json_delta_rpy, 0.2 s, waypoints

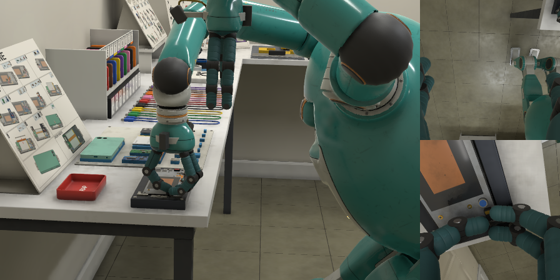R 429 173 786, -1 0 -100, -96 27 1, 0, tips 0 -10 130, 12 8 132, -12 5 130. L 321 382 1038, 0 0 -100, 0 -100 0, 126, tips 0 75 145, 12 -74 147, -12 -74 147. Base. Camera 250 1468 1251, 8 -96 -26, -100 -9 2

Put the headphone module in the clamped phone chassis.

{"right": {"position": {"x": 0.0, "y": 0.0, "z": -3.3}, "thumb": {"thumb_x": 0.0, "thumb_y": 1.7, "thumb_z": -1.4}, "index": {"index_x": 0.0, "index_y": -4.4, "index_z": -2.4}, "middle": {"middle_x": 0.0, "middle_y": -0.1, "middle_z": 0.1}}, "left": {"position": {"x": 0.3, "y": -0.1, "z": 0.0}}, "base": {"forward": -0.2, "left": 0.0, "turn_left": 0.0}}
